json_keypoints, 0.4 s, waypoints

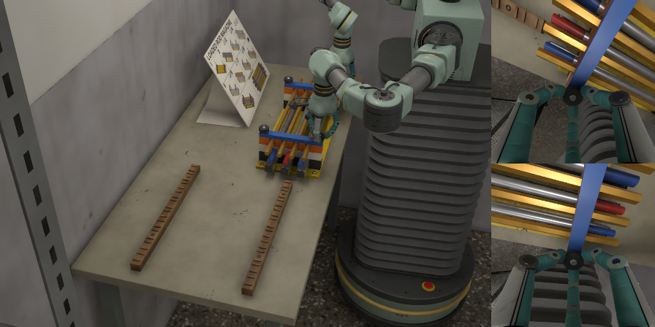R 335 -18 122, -1 -1 -100, -39 -92 1, 26, tips 0 -21 147, 18 12 147, -17 11 146. L 364 319 123, -1 0 -100, 78 -62 0, 26, tips 0 21 146, 19 -11 146, -16 -10 146. Base. Camera 282 1864 1119, 16 -79 -58, -98 -20 0
{"right": {"points": [335.4, -16.6, 242.1, 343.8, 3.6, 121.8, 325.8, -39.1, 122.3], "thumb": [0.0, -20.8, 146.7], "index": [18.5, 12.4, 147.0], "middle": [-17.4, 10.8, 146.3]}, "left": {"points": [364.4, 319.7, 242.8, 381.4, 305.0, 122.7, 345.7, 333.5, 122.9], "thumb": [0.0, 21.4, 146.3], "index": [19.3, -10.8, 146.5], "middle": [-16.2, -9.9, 146.2]}, "base": [0.0, 0.0, 0.000]}

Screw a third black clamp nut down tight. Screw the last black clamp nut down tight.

{"right": {"points": [337.6, -16.9, 242.8, 351.7, -13.7, 122.6, 321.0, -20.8, 122.9], "thumb": [0.0, -9.5, 141.8], "index": [3.5, 2.1, 139.8], "middle": [-4.3, 2.4, 139.3]}, "left": {"points": [362.8, 319.6, 243.2, 361.8, 303.9, 123.2, 363.5, 335.1, 123.2], "thumb": [0.0, 10.1, 141.5], "index": [6.5, -1.9, 140.2], "middle": [-5.2, -1.8, 140.2]}, "base": [0.1, 0.0, 0.000]}
